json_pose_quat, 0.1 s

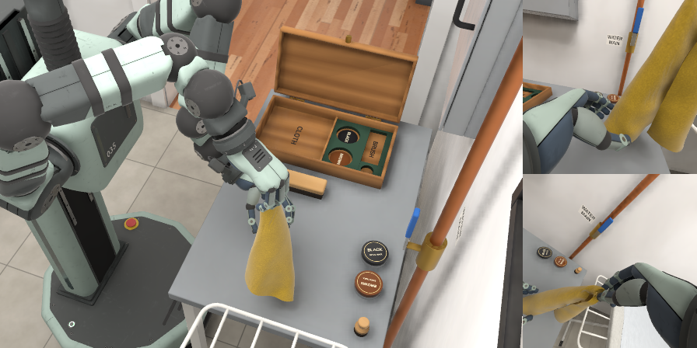R 499 -136 325, 0 0 -100, 95 -30 1, 0, tips 14 35 106, 18 49 105, 4 45 107, -11 40 103. L 484 -63 126, 40 -73 -55, -88 -47 0, 49, tips 12 -7 105, 18 -69 105, 3 -70 105, -11 -71 102. Base. Camera 659 -640 1049, -20 59 -78, 94 33 1
{"right": {"position": [0.499, -0.136, 0.325], "rotation": [0.003, 0.807, 0.591, 0.000], "gripper": 0.000, "thumb": [0.014, 0.035, 0.106], "index": [0.018, 0.049, 0.105], "middle": [0.004, 0.045, 0.107], "ring": [-0.011, 0.040, 0.103]}, "left": {"position": [0.484, -0.063, 0.126], "rotation": [0.242, 0.755, -0.452, 0.408], "gripper": 0.049, "thumb": [0.012, -0.007, 0.105], "index": [0.018, -0.069, 0.105], "middle": [0.003, -0.070, 0.105], "ring": [-0.011, -0.071, 0.102]}, "base": [0.000, 0.000, 0.000]}

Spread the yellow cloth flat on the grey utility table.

{"right": {"position": [0.499, -0.136, 0.326], "thumb": [0.014, 0.049, 0.101], "index": [0.018, 0.044, 0.103], "middle": [0.004, 0.039, 0.104]}, "left": {"gripper": 0.042, "thumb": [0.012, -0.011, 0.105], "index": [0.018, -0.064, 0.105], "middle": [0.003, -0.065, 0.105], "ring": [-0.011, -0.066, 0.102]}}
